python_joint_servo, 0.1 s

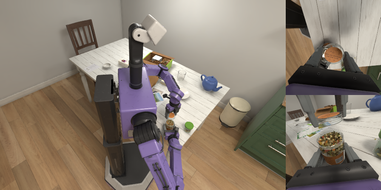R joints 27 55 98 118 138 14 -113, 304 14 27, 12 95 -28, 99 -13 1, 63. L joints 62 33 100 130 24 125 159, 313 50 112, 0 1 -100, 94 35 0, 66. Torso joints 734. Base. Camera -16 -579 966, 13 70 -70, 99 -14 4
right.servo_j([0.465, 0.960, 1.718, 2.061, 2.406, 0.245, -1.978])
right.gripper.move(0.063)
left.servo_j([1.083, 0.578, 1.744, 2.265, 0.422, 2.187, 2.773])
left.gripper.move(0.066)
torso.move(0.734)
base.move(0.000, 0.000, 0.000)

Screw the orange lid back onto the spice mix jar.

right.servo_j([0.469, 0.960, 1.714, 2.063, 2.405, 0.242, -1.974])
right.gripper.move(0.051)
left.servo_j([1.010, 0.438, 1.761, 2.208, 0.292, 2.278, 2.890])
left.gripper.move(0.053)
